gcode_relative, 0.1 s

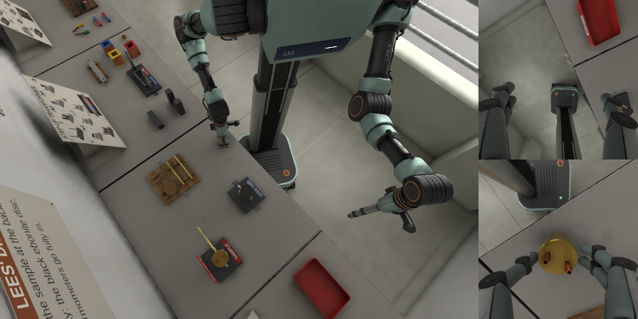R 122 -310 47, 0 0 -100, 100 3 0, 61, tips 0 -39 145, 12 39 146, -12 39 146. L 610 117 308, 0 0 -100, 0 -100 0, 126, tips 0 75 145, 12 -74 147, -12 -74 147. Base. Camera 684 -333 1084, -39 7 -92, 19 98 0

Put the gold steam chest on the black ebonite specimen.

T1 G91 G1 X0.6 Y0.2 Z-0.8 A0.1 B0.0 C0.2 S46.6
T1 M100 (thumb) 0.0 11.1 -2.3
T1 M100 (index) 0.0 -9.1 -1.2
T1 M100 (middle) 0.0 -9.1 -1.2
